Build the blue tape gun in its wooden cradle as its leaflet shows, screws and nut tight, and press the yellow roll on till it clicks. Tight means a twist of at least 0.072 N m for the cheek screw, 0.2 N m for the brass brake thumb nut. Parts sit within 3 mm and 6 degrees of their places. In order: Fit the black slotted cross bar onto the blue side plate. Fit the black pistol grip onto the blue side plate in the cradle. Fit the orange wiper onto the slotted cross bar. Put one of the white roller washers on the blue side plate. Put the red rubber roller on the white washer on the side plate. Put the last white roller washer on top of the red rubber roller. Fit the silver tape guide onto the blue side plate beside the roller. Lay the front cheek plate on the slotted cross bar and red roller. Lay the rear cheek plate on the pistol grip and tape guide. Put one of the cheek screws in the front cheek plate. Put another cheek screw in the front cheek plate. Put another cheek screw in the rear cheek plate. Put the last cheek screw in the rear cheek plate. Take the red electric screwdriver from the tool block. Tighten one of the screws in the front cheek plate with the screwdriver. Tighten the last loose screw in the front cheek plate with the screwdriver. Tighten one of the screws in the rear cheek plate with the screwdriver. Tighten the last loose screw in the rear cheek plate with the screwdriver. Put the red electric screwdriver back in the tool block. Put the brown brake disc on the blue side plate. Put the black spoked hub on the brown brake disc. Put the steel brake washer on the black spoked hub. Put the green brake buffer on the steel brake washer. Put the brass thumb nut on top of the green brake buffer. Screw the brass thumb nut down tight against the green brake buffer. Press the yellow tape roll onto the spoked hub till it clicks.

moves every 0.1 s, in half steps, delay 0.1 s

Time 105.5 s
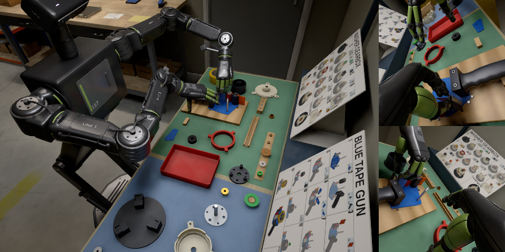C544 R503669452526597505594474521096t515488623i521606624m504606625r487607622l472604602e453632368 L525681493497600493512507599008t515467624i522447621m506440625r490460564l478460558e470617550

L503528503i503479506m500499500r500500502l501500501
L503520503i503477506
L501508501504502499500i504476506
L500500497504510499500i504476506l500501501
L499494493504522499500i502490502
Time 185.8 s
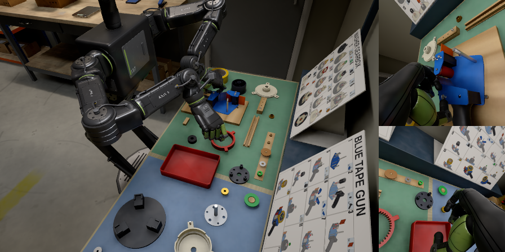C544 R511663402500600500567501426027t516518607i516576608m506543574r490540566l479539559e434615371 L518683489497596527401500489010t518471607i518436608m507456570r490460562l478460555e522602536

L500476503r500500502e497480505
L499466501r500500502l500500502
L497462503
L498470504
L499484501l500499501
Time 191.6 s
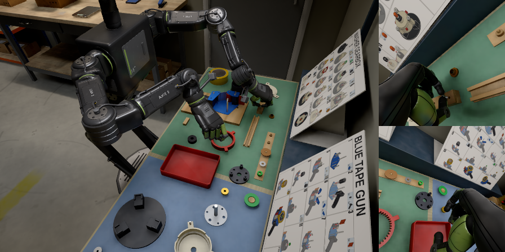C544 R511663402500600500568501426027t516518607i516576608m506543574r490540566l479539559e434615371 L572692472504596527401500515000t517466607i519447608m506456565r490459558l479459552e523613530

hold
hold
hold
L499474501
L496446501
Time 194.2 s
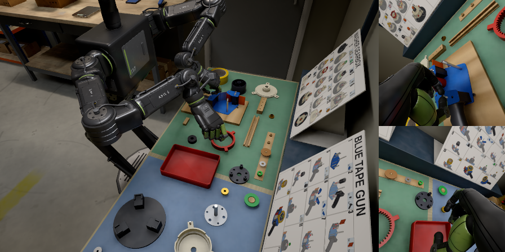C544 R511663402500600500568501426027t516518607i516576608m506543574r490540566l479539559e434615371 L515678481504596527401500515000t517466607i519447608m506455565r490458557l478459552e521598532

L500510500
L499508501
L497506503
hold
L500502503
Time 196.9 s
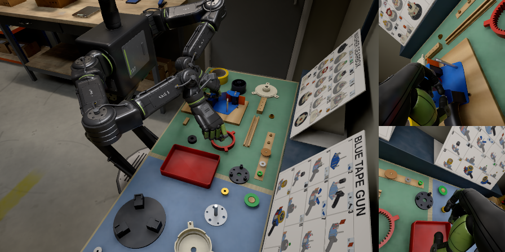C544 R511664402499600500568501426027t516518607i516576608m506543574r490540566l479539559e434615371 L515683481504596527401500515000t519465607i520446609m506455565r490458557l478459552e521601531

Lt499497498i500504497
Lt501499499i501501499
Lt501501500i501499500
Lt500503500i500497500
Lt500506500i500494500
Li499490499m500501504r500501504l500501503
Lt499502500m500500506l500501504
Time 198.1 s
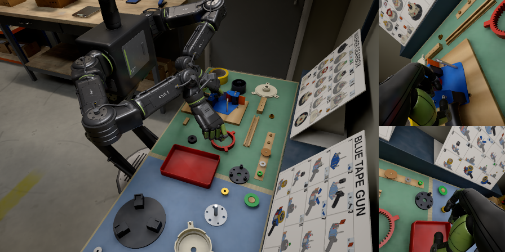C544 R511664402500600500568501426027t516518607i516576608m506543574r490540566l479539559e434615371 L515682481504596527401500515010t518470606i518435608m506456573r490459562l478460556e521600531

L498464504r500500502e494474508
L500478503r500500502
L499492501l500500501
L499498501r500501501
Ll500501501
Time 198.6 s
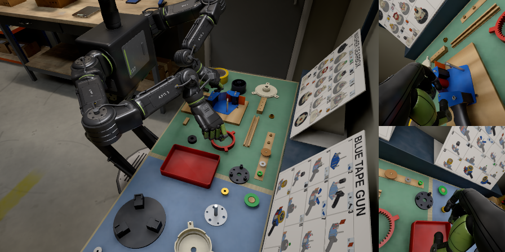C544 R511663402500600500568501426027t516518607i516576608m506543574r490540566l479539559e434615371 L515675481504596527401500515010t518470606i518435608m506456574r490459565l478460559e520596533

Lr500501501
Rt501498503i500503505m500500504r500500501
Rt502491512i500512514m499502520r500498512l500499504
Rt501481516i502522515m498523541r498513541l500500526
Rt498474512i504523509m498555544r496540553l497524546
Rt499481504i505514502m499553527r497564538l492559538
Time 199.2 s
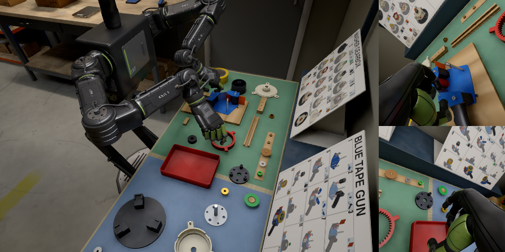C544 R511664402500600500568501426058t517503622i517596624m505555609r489543597l479536578e434615371 L515675481504596527401500515010t518470606i518435608m506456574r490460566l478461560e520596533

Rt499490500i503505500m500535508r500547514l493559515
Rt499496499m500516499r501526500l497535497
Rm500508499r501511498l500512495
R496496498t499505501i500495501m500495499r500498499l500492503 L500496503
R485490484t500511501i500488501m500488500r500490499 L500482503
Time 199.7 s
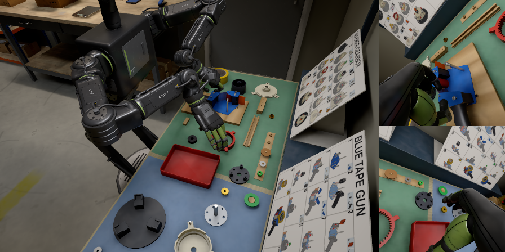C544 R511664402500600500568501426096t515488623i521605625m504605625r488604622l473599605e434615371 L515675481504596527401500515010t518470606i518435608m506456574r490460566l478461560e520596533

R471482464499500501500t500515501i500487500m500488500r500489500l500495502 L499472501
R458476444497500503500t500513500i501490499m500488500r500489500l500499500 L496478501
R448472429497502503500t500502500i500501500m500499500r500494500l500503499
R444468422497502503500t500507500i500497500m500496500r500494500l499500500e418490480
R442466420497500503500t500502500i500497500m500499500e419486487 L500498503
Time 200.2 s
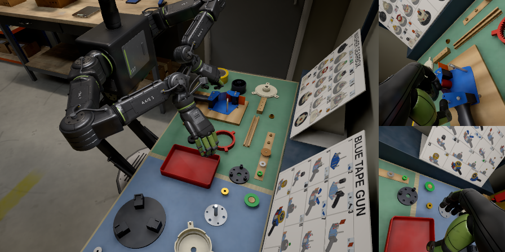C544 R501658387498600499567500426073t515503624i521591625m504590625r488588622l473587610e422614367 L515671481504596527401500515010t518470606i518435608m506456574r490460566l478461560e520594534

R442466420497500505500t500507500i500494500m500497500
R440466420497500505500t500501500m500497500l500502499
R441464419497500503500t500504500m500498500
R441466419497500503500t500499500m500498500l501499500
R441466419496502504500l499503499
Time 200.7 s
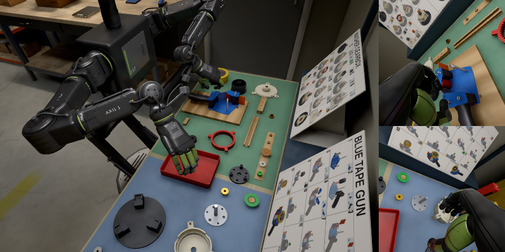C544 R485649364495600496567500426061t515510624i521585625m504586625r488586622l474584611e399613364 L515671481504596527401500515010t518470606i518435608m506456574r490460566l478461560e520594534

R442466420496502504500
R442466420
R441464419497500503500
R440466420497500505500
R441466421496500504500
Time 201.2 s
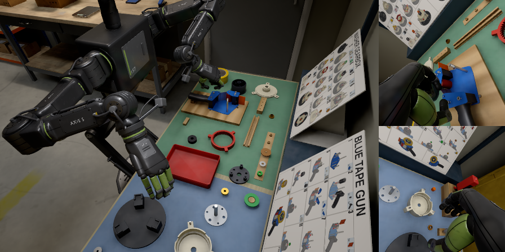C544 R469641341492599493567500425062t515508624i521585625m504585625r488586622l473584611e384615366 L515671481504596527401500515010t518470606i518435608m506456574r490460566l478461560e520594534

R442466420496500504500
R442466420
R440466420497502503500
R440466420496502504500
R442464420496500504500
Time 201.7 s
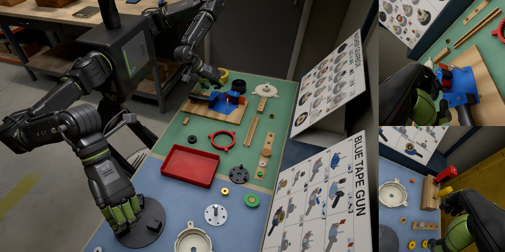C544 R452631315488599490566501425062t515508624i521585625m504585625r488586622l473584611e379615368 L515671481504596527401500515010t518470606i518435608m506456574r490460566l478461560e520594534

R444466422496500504500
R446468427496500504500
R450470432496500504500e520480498
R455472441
R462474451496500501500
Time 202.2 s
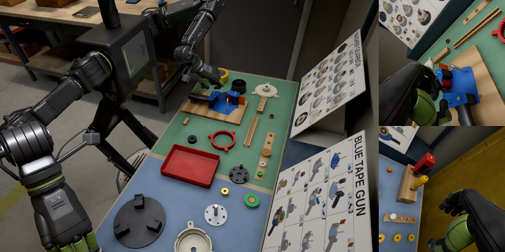C544 R439624296486598488566501425062t515508624i521585625m504585625r488586622l473584611e382612367 L515671481504596527401500515010t518470606i518435608m506456574r490460566l478461560e520594534

R468482461497500503500
R476484470
R487490485
R496494498
hold
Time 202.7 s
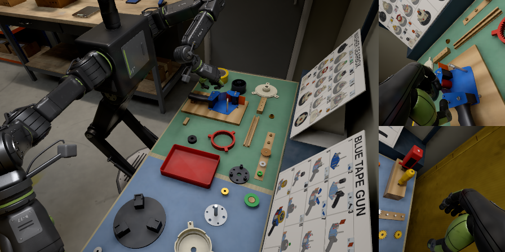C544 R433621288485598487566501425062t515508624i521585625m504585625r488586622l473584611e387609366 L515671481504596527401500515010t518470606i518435608m506456574r490460566l478461560e520594534

hold
hold
hold
B499497504
B498490514
B496479527
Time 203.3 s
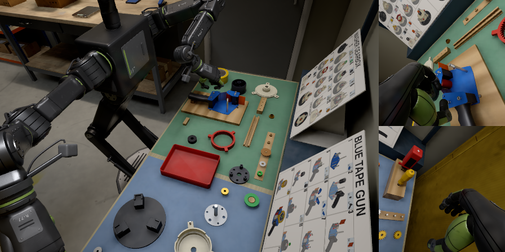C544 R434621288485598487567500425062t515508624i521585625m504585625r488586622l473584611e387609366 L515671481504596527401500515010t518470606i518435608m506456574r490460566l478461560e519594535

B494469541
R495502494500500500500 B493460552
B492453560
B492450565
B492450566
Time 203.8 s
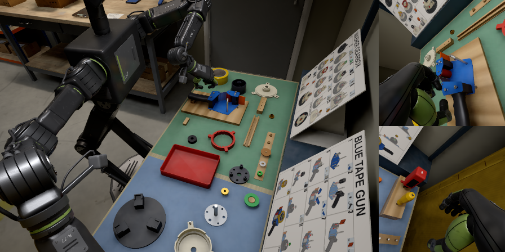C544 R458621278487598484578500437062t515508624i521585625m504585625r488586622l473584611e400609348 L507671482500596527400500498010t518470606i518435608m506456574r490460566l478461560e503594535

B493452564
B493456558
B494463548
B495472536
B497483523
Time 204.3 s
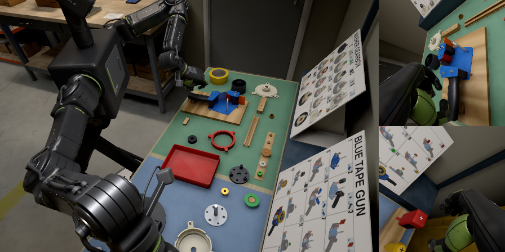C544 R494621271490598482590501456062t515508624i521585625m504585625r488586622l473584611e422609326 L496671481493596527403500476010t518470606i518435608m506456574r490460566l478461560e480594533

hold
hold
R497494508
hold
hold
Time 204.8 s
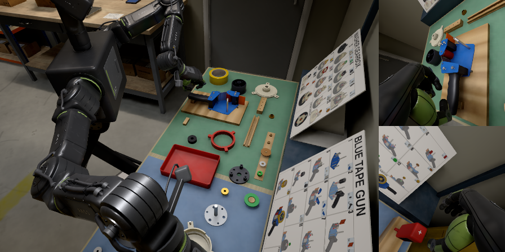C544 R501620272491598481592500460062t515508624i521585625m504585625r488586622l473584611e426609323 L494671482492596526404500472010t518470606i518435608m506456574r490460566l478461560e476594533

L498498494
hold
hold
hold
hold
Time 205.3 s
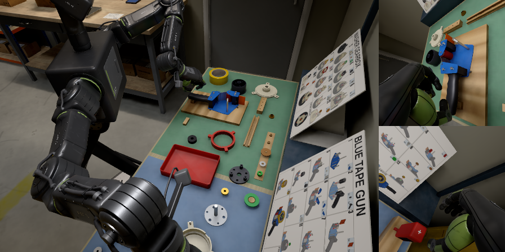C544 R501621271491598481592500460062t515508624i521585625m504585625r488586622l473584611e426609323 L494671481492596526404500472010t518470606i518435608m506456574r490460566l478461560e476594532

R493516501
R490538498
R487550498
R487550501
R489542502
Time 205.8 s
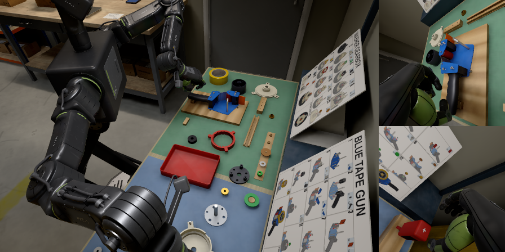C544 R500628271491598481592500460062t515508624i521585625m504585625r488586622l473584611e422612322 L494671481492596526404500472010t518470606i518435608m506456574r490460566l478461560e476594532

R491532502
R494516502
R497504503
hold
hold
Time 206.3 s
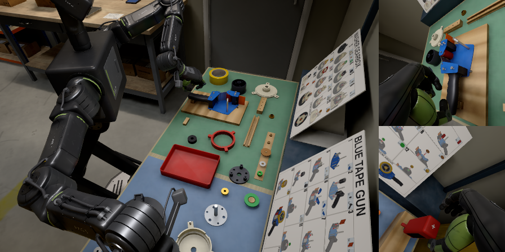C544 R498636271491598481592500460062t515508624i521585625m504585625r488586622l473584611e417615321 L494671481492596526404500472010t518470606i518435608m506456574r490460566l478461560e476594532

hold
hold
R496494501
hold
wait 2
R497520503499498499500
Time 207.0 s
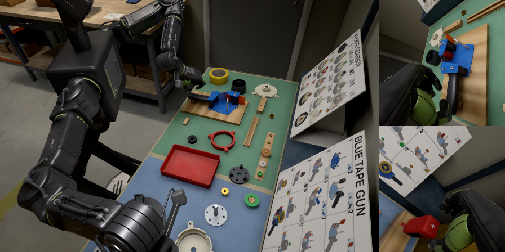C544 R498636270491598481592500460062t515508624i521585625m504585625r488586622l473584611e417615321 L494671481492596526404500472010t518470606i518435608m506456574r490460566l478461560e476594532

R499542501499496499500
R497554500500496500500
R499552501
R497544503
R497532503
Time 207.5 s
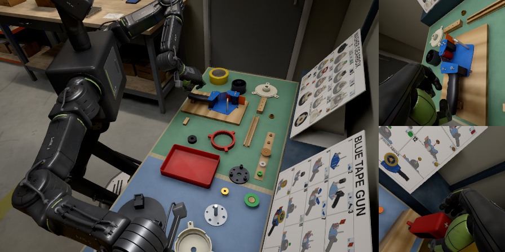C544 R498648270492598481592500462062t515508624i521585625m504585625r488586622l473584611e414617320 L494671481492596526404500472010t518470606i518435608m506456574r490460566l478461560e476594532

R497516503
hold
hold
Rt500505500i500495500m500495500r500495500l499502499
Rl499502499
Ri500495500m500495500r500495500l499503498
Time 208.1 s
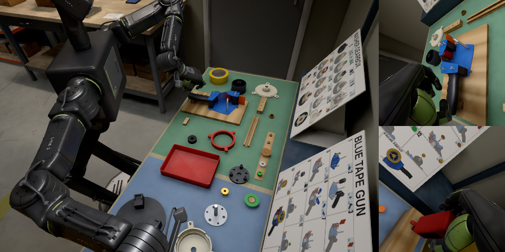C544 R498652270492598481592500462060t515509624i521584625m504584625r488584622l473583611e412617320 L494671481492596526404500472010t518470606i518435608m506456574r490460566l478461560e476594532

Rt500504500i500495500m500495500r500495500l499504498
Rt500504500i500495500m500495500r500495500l499504498
Rt500504500i500495500m500495500r500495500l499503498
Rt500504500i500495500m500495500r500494500l499508498
Rt500504500i500495500m500495500r500494500
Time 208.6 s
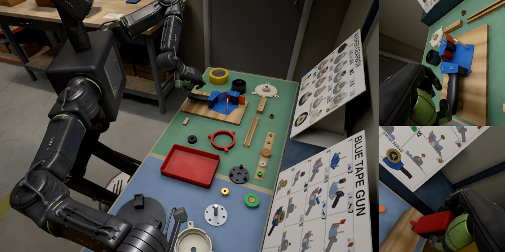C544 R498652270492598481592500462045t515516625i521575626m504575625r488576622l473583611e412617320 L494671481492596526404500472010t518470606i518435608m506456574r490460566l478461560e476594532

Rt500504500i500495500m500495500r500494500
Rt500501500i500499500m500499500r500498500
Rt501518496i500492498m500496498r500497499
Rt503535489i500483495m500492497r500495498l500499500
R497494503t504546481i499476492m500488496r500493498l500498501
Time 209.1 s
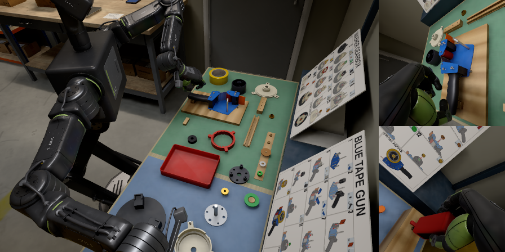C544 R498651270492598481593500462039t516518625i521571626m504571625r488571622l472590609e412617320 L494671481492596526404500472010t518470606i518435608m506456574r490460566l478461560e476594532

R497478503t504544482l500498501
R499458501t503544482i500474492m501486496l500497501
R498436504i500473491l501499500
R500420506i500473491
R500418506
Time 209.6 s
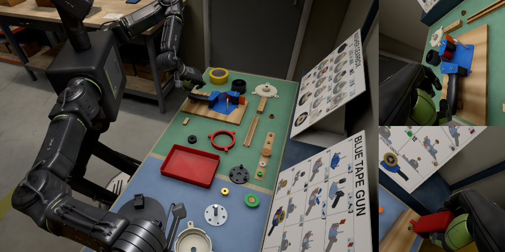C544 R498644270492598481592500462036t517521624i521571626m504571625r487570622l473585610e414616321 L494671481492596526404500472010t518470606i518435608m506456574r490460566l478461560e476594532

R498428504
R497456503
Rt501544481i499474491
hold
hold
